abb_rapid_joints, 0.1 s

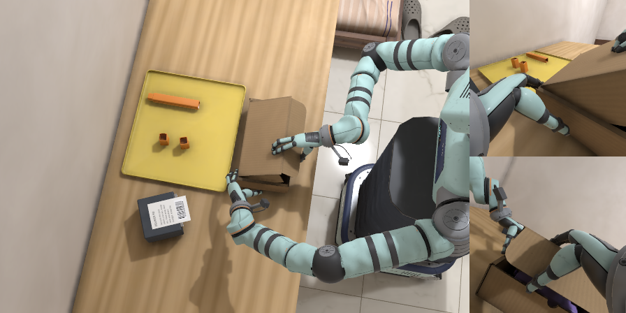R joints 48 24 -58 118 12 -90 108, 490 42 910, 47 35 -81, 86 1 51, 81, tips 12 -8 104, 18 84 106, 4 86 105. L joints 86 46 -110 60 -4 46 120, 594 123 838, -36 -59 -72, -85 52 0, 81, tips 12 7 104, 17 -88 104, 3 -85 105. Torso joints 221. Base. Camera 517 577 2567, 7 -29 -95, -98 -18 -2
T_ROB_R: MoveAbsJ [47.7,23.9,-57.6,117.5,12.4,-90.4,108.3], vmax, fine, tool0;
T_ROB_R: g_MoveTo 80.6;
T_ROB_R: Set_thumb [11.5,-8.0,103.9];
T_ROB_R: Set_index [17.8,84.4,105.5];
T_ROB_R: Set_middle [4.0,86.1,104.8];
T_ROB_L: MoveAbsJ [86.3,46.5,-109.9,60.2,-4.1,45.7,119.8], vmax, fine, tool0;
T_ROB_L: g_MoveTo 80.6;
T_ROB_L: Set_thumb [12.4,7.2,104.3];
T_ROB_L: Set_index [16.6,-88.5,104.4];
T_ROB_L: Set_middle [3.3,-85.4,105.0];
Set_torso [221.4];
Set_base [0.0,0.0,0.0];

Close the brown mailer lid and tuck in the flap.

T_ROB_R: MoveAbsJ [49.9,24.3,-56.3,113.7,18.0,-88.3,107.9], vmax, fine, tool0;
T_ROB_R: g_MoveTo 66.6;
T_ROB_R: Set_thumb [12.1,1.8,106.4];
T_ROB_R: Set_index [17.3,80.7,106.7];
T_ROB_R: Set_middle [3.6,80.5,105.6];
T_ROB_L: MoveAbsJ [86.3,46.4,-110.0,60.1,-4.2,45.8,119.8], vmax, fine, tool0;
T_ROB_L: g_MoveTo 80.1;
T_ROB_L: Set_thumb [12.5,7.9,103.8];
T_ROB_L: Set_index [18.6,-84.4,105.4];
T_ROB_L: Set_middle [3.3,-86.0,104.7];
Set_base [0.0,-0.1,0.0];
